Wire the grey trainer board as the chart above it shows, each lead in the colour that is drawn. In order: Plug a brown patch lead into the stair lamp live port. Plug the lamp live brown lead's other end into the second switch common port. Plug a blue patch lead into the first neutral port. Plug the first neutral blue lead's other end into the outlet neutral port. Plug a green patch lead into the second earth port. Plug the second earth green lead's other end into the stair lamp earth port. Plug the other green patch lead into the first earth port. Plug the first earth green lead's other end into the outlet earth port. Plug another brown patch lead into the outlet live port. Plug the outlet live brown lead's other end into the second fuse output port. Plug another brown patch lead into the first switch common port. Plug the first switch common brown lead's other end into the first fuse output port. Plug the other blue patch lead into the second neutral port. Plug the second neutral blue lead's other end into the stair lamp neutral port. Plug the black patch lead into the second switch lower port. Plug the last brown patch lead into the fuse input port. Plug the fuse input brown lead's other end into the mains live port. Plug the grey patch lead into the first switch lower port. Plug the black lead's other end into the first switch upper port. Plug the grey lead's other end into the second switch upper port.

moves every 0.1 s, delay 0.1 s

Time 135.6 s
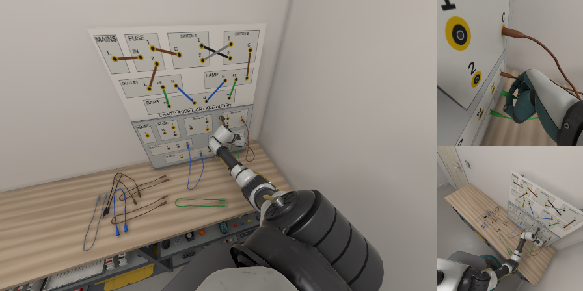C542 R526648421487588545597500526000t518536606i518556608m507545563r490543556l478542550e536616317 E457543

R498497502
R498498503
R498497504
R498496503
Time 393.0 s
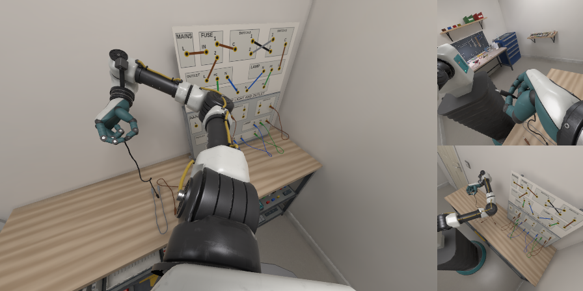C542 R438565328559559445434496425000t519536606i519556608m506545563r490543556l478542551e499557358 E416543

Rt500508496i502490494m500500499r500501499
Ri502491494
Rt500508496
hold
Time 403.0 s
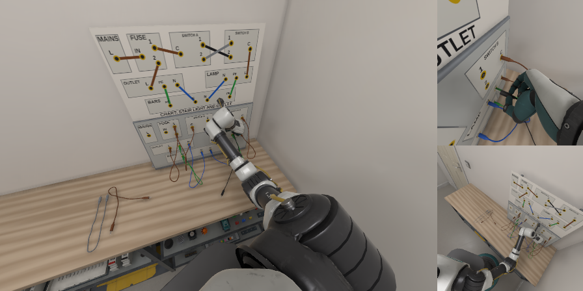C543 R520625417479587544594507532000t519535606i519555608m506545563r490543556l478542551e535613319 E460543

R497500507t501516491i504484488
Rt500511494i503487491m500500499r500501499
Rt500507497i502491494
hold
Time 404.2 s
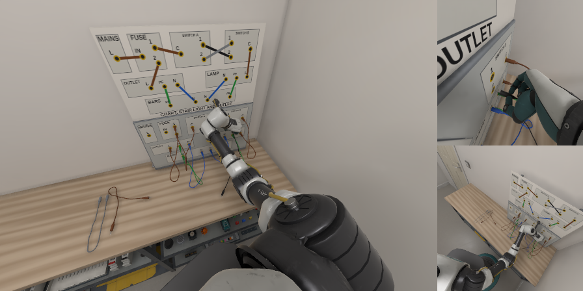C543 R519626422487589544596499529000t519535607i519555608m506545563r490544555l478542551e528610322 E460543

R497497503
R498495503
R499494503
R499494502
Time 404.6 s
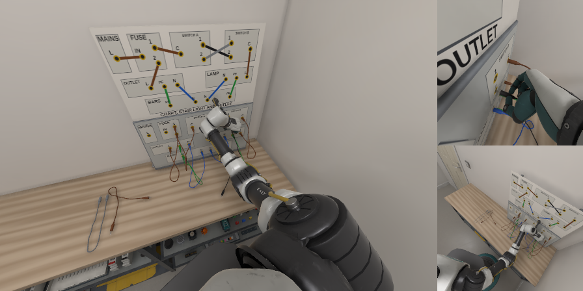C543 R518625423487589544596499529000t518535607i519555608m506545563r490544555l478542551e526609322 E460543

R498496502t500510495i502489492
R498497502t501512494i503487491
Rt502514493i503486490
Rt503516491i502484488
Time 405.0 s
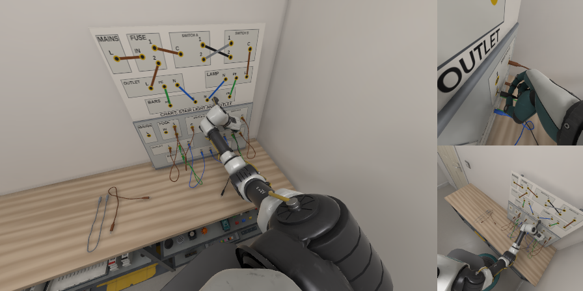C543 R518625425487589544596499529000t517535607i520555608m506545563r490544555l478542551e525608324 E460543

Rt504517490i504483487
Rt503518489i504482486
Rt504521487i505480484
R498498500t504523485i505479482
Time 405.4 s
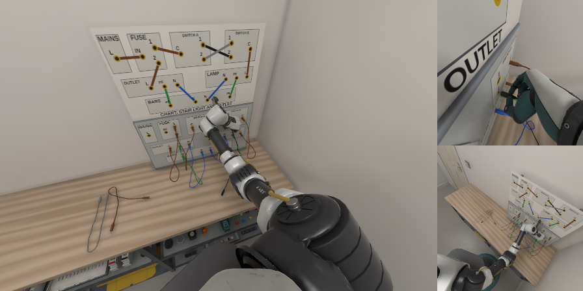C543 R518625425487589544596499529000t517535607i519555608m506545563r490544555l478542551e525608324 E460543

R497498502t505524484i506477481
R496498503
R496498503
R496498504
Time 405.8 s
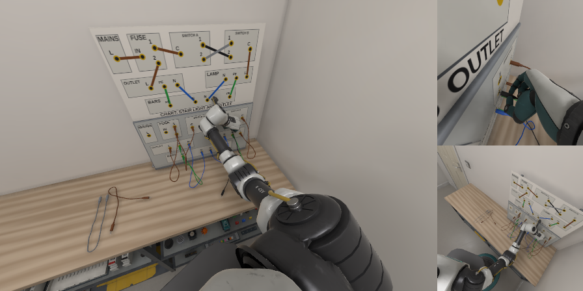C542 R517625425487589544596499529000t517535606i519555608m506545563r490544555l478542551e524607324 E460543

R495498505
R495497506
R495498506
R496497505
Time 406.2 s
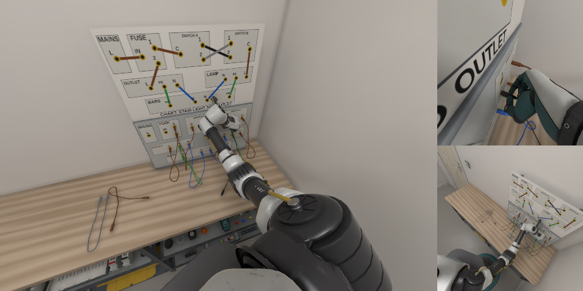C542 R517625427487589544596499529000t517536606i519556608m506545563r490544555l478542551e523607325 E460543

R496497505
hold
R495498505
hold
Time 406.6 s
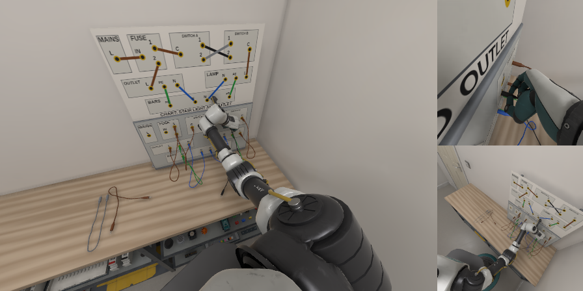C542 R517625428487589544596499529000t516536606i519556608m506545563r490544555l478542551e522606326 E460543

hold
R497498502t504517491i504482487
R499498499500500499500t501505498i501494497
Rt500499500i500501500
R499496498t500496500i500503500
R501489491t500494500i499507500r500500501
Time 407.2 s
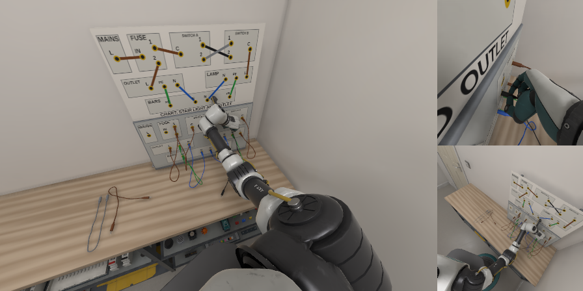C543 R517625427488589544596499528000t516536606i518556608m506545563r490544555l478542551e523606325 E460543

R501481482500498500500t501491501i499510499m500499505r500499502l500499501
R493477468499490501500t501495500i499508499m500498507r500498506l501498505
R481479457497481501500t501498500i500503499m500499508r500498507l500498504
R471484450495474502500m500500506r500498506l501499506
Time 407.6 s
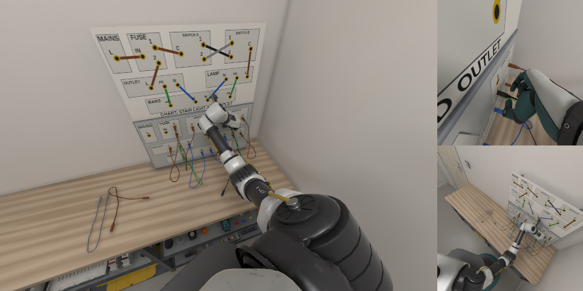C543 R517619421486589543595499533012t517528607i517566608m506544567r490542558l478541552e526609322 E460543

R464487448495470502500i500499500m500500505r500501503
R461489446495468503500m500500503r500500502l501499504
R461489444495467503500r500500502l500500502
R463489444496467503500r500499502
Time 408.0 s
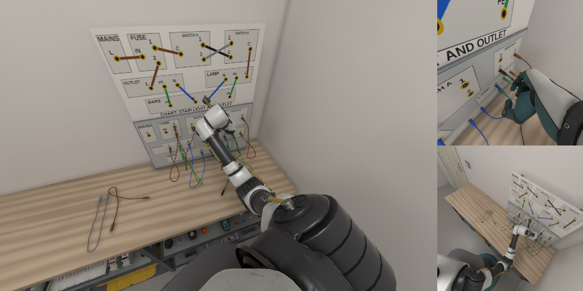C543 R504615402470591530577504564011t517528606i518566608m506543574r490542564l479539558e532617314 E460543

R463489443496467503500l500500501
R465490444497468504500
R467490447497470504500
R472492454497474503500
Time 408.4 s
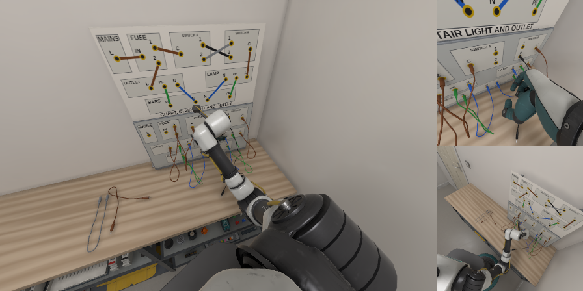C543 R490611381458590511544509589011t517528606i517566608m506543574r490541566l479539560e533622307 E460543

R477492462498478503500
R485495476499486502500
R493497489
hold
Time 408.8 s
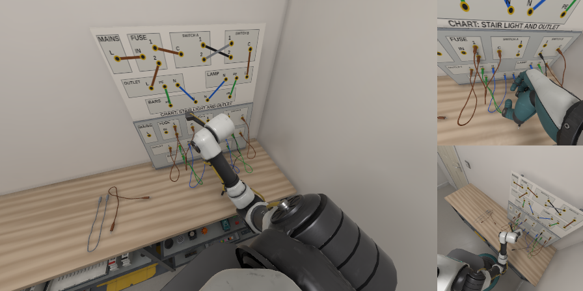C542 R482609366454589497517512598011t517528606i517566608m506543574r490541566l479539560e531625303 E460543

hold
hold
B502504501
B505510502
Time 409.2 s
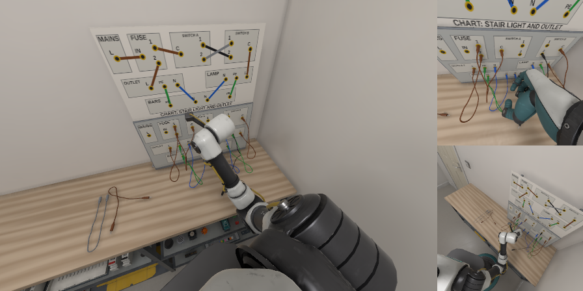C542 R481609366454588496516513598011t517528606i517566608m506543574r490541566l479539560e531625302 E460543

B509518504
B513525506
B517533508
B520540510
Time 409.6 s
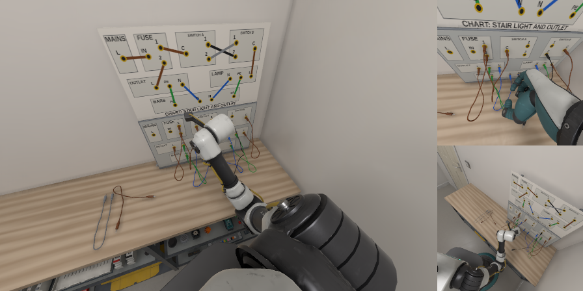C543 R480608365453588496516513598011t517528606i517566608m506543574r490541566l479539560e528625302 E460543

B523545511
B526550512
B528555513
B529559515
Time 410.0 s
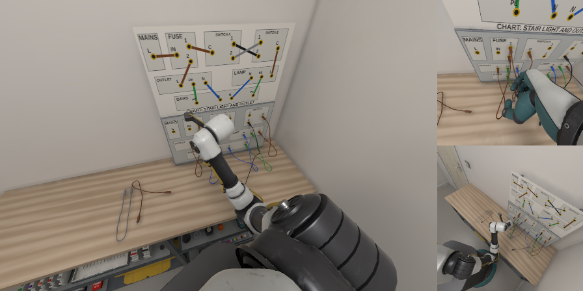C542 R481608365453588496516513598011t517528606i517566608m506543574r490541566l479539560e530625302 E460543

B531561515
B533565516
B533566516
B533566516
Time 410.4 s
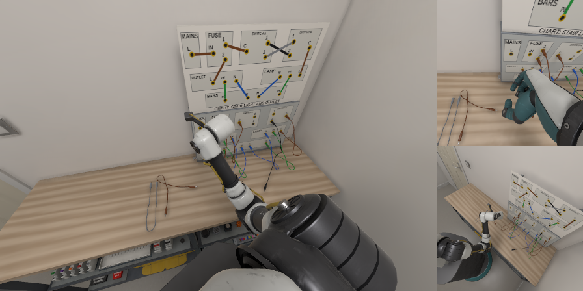C543 R481608365453588496516513598011t517528606i517566608m506543574r490541566l479539560e530625302 E460543

B534567516
B533565516
B531562515
B530560515
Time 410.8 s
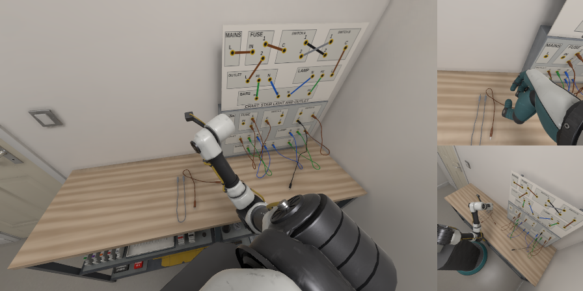C542 R481609366454589496516513598011t517528606i517566608m506543574r490541566l479539560e532625303 E460543

R502498499500500500500 B528556514
B525550512
B523546511
B520540510
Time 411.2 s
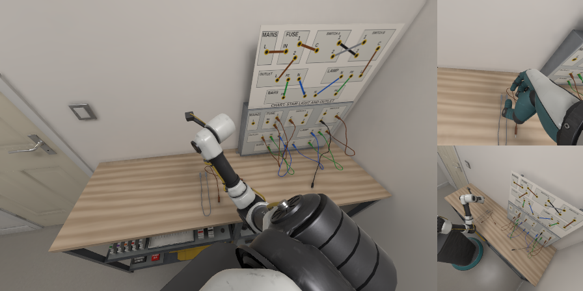C542 R482609366454589496516513598011t517528606i517566608m506543574r490541566l479539560e533625303 E460543

B517533508
B514526506
B510519504
B506511503
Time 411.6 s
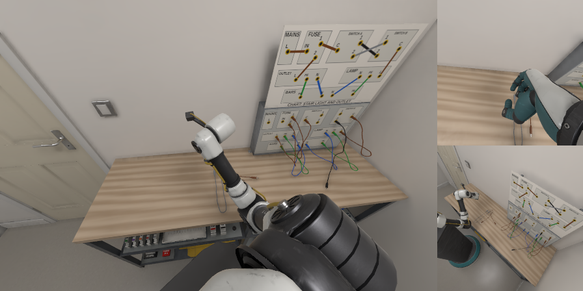C542 R482608366454589496516513598011t517528606i517566608m506543574r490541566l479539560e534625303 E460543

hold
hold
hold
hold
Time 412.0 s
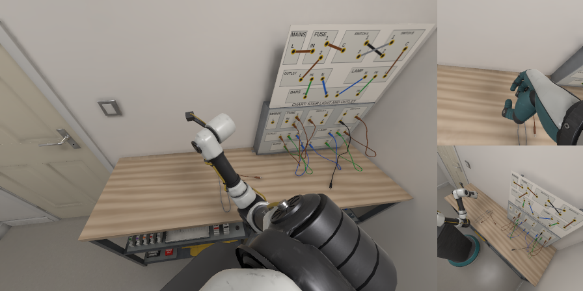C542 R482608366454589496516513598011t517528606i517566608m506543574r490541566l479539560e533625303 E460543

hold
hold
hold
hold
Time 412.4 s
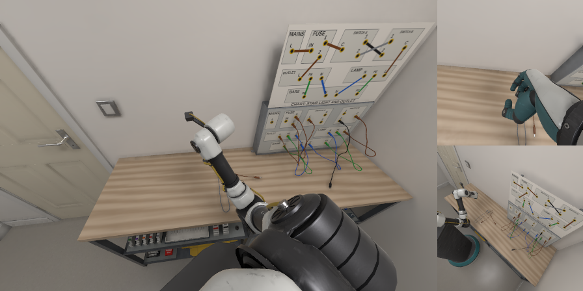C542 R481608366454588496516513598011t517528606i517566608m506543574r490541566l479539560e531625303 E460543

hold
hold
hold
hold
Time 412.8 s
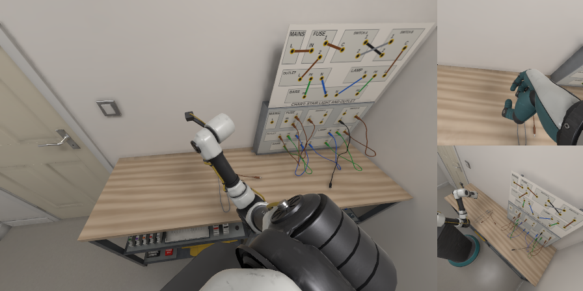C542 R481609366454588496516513598011t517528606i517566608m506543574r490541566l479539560e532625303 E460543

E488500
E462499
E428499
E397499
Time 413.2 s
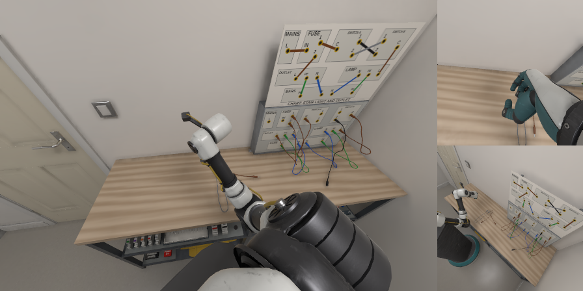C542 R475609365454589494512513598011t517528606i517566608m506543574r490541566l479539560e528625304 E457543

E377500
E375500
E392500
E425500
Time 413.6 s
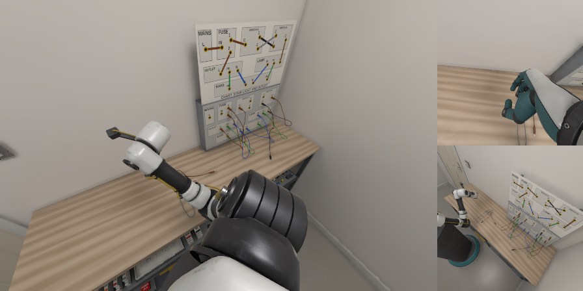C542 R419609339461589474467513593011t517528606i517566608m506543574r490541566l479539560e493625308 E431543

hold
hold
hold
hold
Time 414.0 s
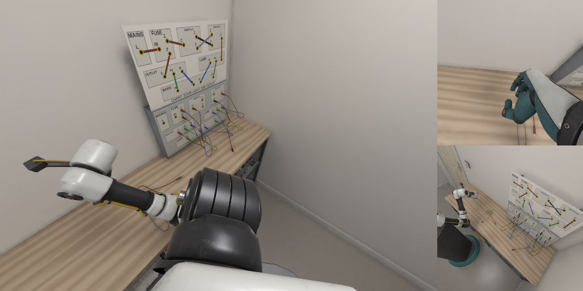C542 R394609315469589465444513582011t517528606i517566608m506543574r490541566l479539560e474625303 E416543

hold
hold
R500500499500499500500
R500505499501495498500
R500513500502489496500
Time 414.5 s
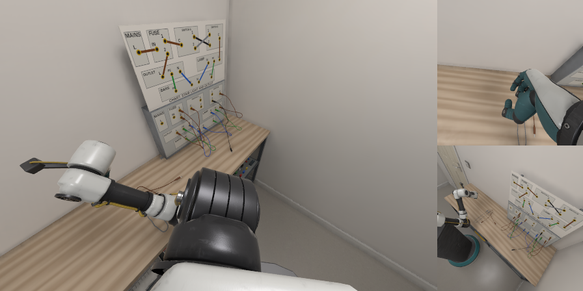C542 R394609314470589465443513581011t517528606i517566608m506543574r490541566l479539560e474625304 E416543

R501523502503482494500
R503532503503476492500
R507538505502472491500
R509539505500470491500
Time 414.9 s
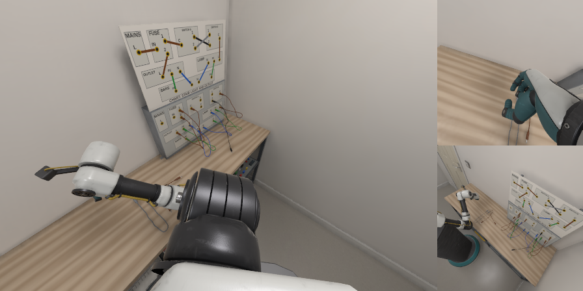C542 R395619315487592463426516565011t517528606i517566608m506543574r490541566l479539560e480623312 E416543

R511540506499469492500
R513540507497469493500
R516540509496469495500
R520540512494469496500
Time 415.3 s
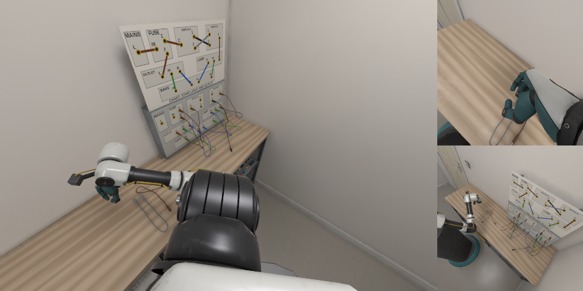C542 R400634318512591461409526531011t517528606i517566608m506543574r490541566l479539560e490617325 E416543

R523540513493469498500
R526539514492470500500
R528538514491472502500
R531537514490473503500
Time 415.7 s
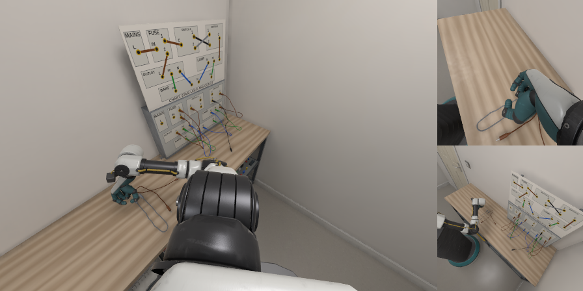C542 R410650323530587461405529490011t517528606i517566608m506543574r490541566l479539560e497610334 E416543

R533535513490474505500
R536534513490475506500
R537532513491476508500
R537531513491477508500
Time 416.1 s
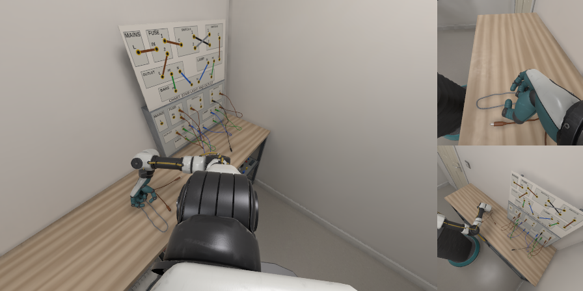C542 R423664328538584461412520456011t517528606i517566608m506543574r490541566l479539560e501607337 E416543

R534529511491479509500
R529526508492483509500
R519525505494488507500
R511524503497493505500
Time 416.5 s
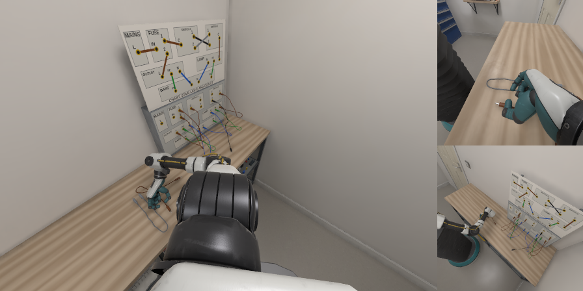C542 R435675333538584461425504434011t517528606i517566608m506543574r490541566l479539560e501608337 E416543

R504516500498496503500
R501506500500498501500
hold
R500498499
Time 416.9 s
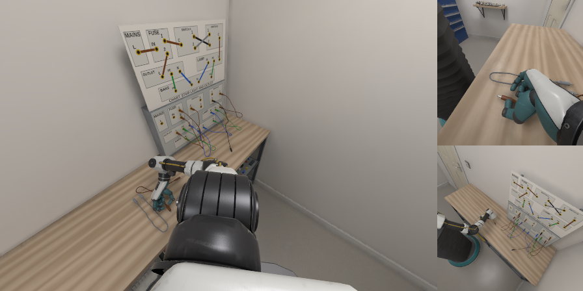C542 R437681333537584461428500431011t517528606i517566608m506543574r490541566l479539560e498611334 E416543

hold
R500502499
R500507500
R500511499
R500511499
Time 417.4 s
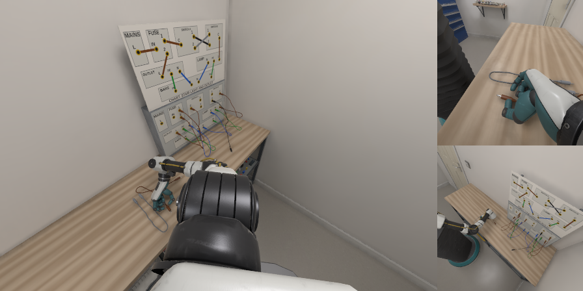C542 R437682334537584461428500431011t517528606i517566608m506543574r490541566l479539560e497611333 E416543

R500509499
R500505500
R500503499t500505500i500495500
R501502498
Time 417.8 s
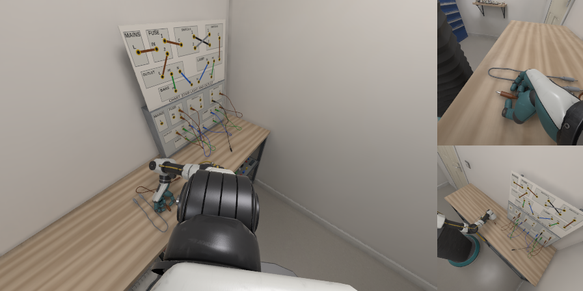C542 R437686334537584461428500431011t517528606i517566608m506543574r490541566l479539560e494613331 E416543

R501502498
R501502499i501495500
R501502499
Rt499498501i500496501
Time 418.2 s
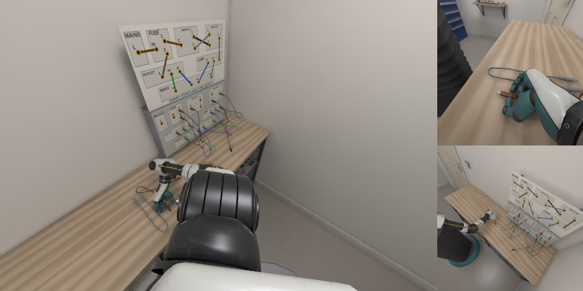C542 R436686334537585461428500431005t518533606i518561607m506543574r490541566l479539560e493613331 E416543

Rt499496501i500496501
Ri500496501
R501500499t499497500i500495500
R502496499i500495500
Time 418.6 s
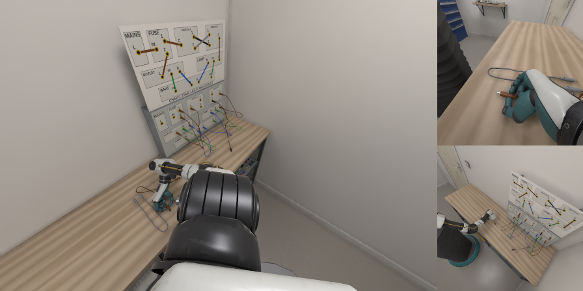C542 R436686334537585461428499431004t518531606i519557608m506543574r490541566l479539560e493613331 E416543

R502490500i500495500
R501483499t500503499i501498498
R501482499t501510497i502493495m500500498r500500498l500500498
Rt501515494i502489492m500500497r500500497l501500497
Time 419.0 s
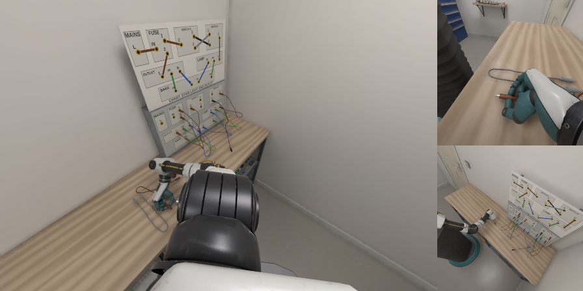C542 R437684334537584461428500431004t518529606i519553608m506543574r490541566l479539560e496612332 E416543

R500495498t501514493i502488492
Rt501514493i501486491m500500497r500500497l501501497
Rt501514492i502485490m500500497r500500497
Rm500500497l500500498
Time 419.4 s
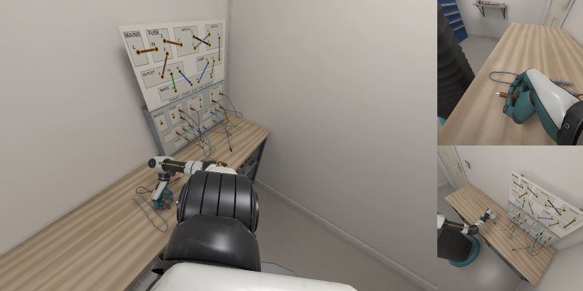C542 R437681334537584461428500431000t518534607i519554609m506543571r490541563l479539557e497611333 E416543

Rm500500497r500500497l500500498
hold
R500498500m500500497r500501497l500501498
hold
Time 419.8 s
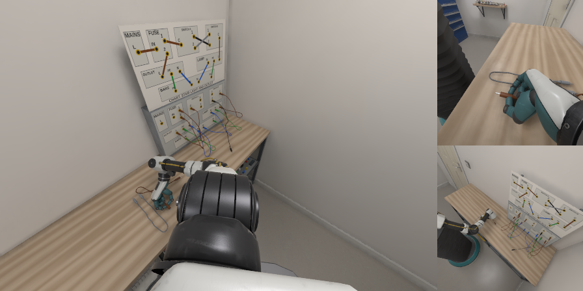C542 R437681334537584461428500431000t518534607i519554609m506543567r490540559l479540554e497611333 E416543

Rm500500497r500501498l500501498
hold
hold
R499487501501500498500m500501499r499501499l500501499
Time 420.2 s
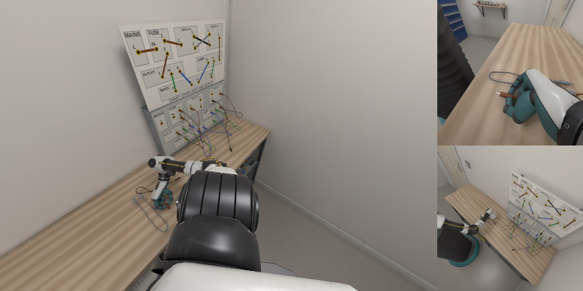C542 R437681334537584461428500431000t518534607i519554609m506543564r490541557l478541552e497611333 E416543

R497474503501502496500
R491459508503504495500
R485449511505505494500
R481442512506506494500
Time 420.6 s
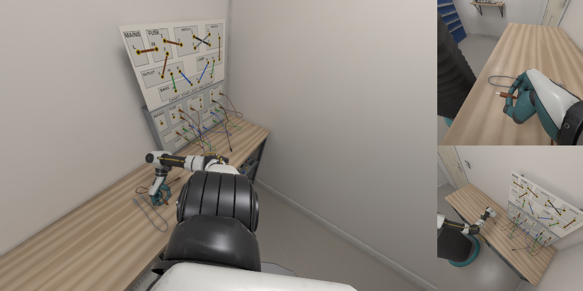C542 R435671336540584462426505433000t518534607i519554609m506544563r490542556l478542551e499607337 E416543

R481440510507507493500
R482438507507508493500
R484437504508508493500
R487436500508508493500t502515491i504483488m500501500r500501500
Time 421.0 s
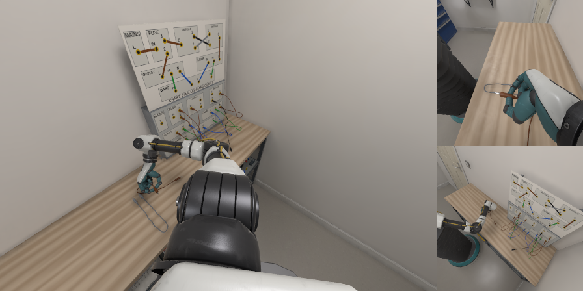C542 R428649340544583466421518441000t518534607i519554609m506544563r490542556l478542551e499596345 E416543

R490436496508509492500t502517490i504482487
R493436492509510492500t502518489i505481486
R496437488510511492500
R499438482510512492500
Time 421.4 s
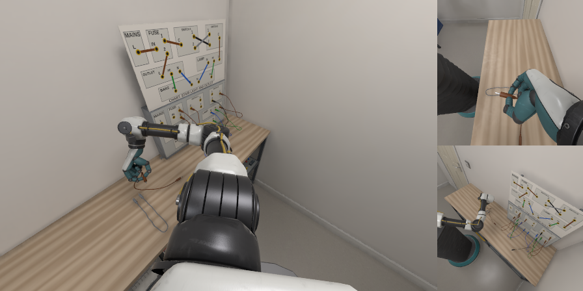C542 R424625339549582470417532453000t518534606i519554609m506545563r490543556l478542551e499583352 E416543

R501439476510514491500
R502443469510516492500
R502447464509518493500
R499452459507520497500
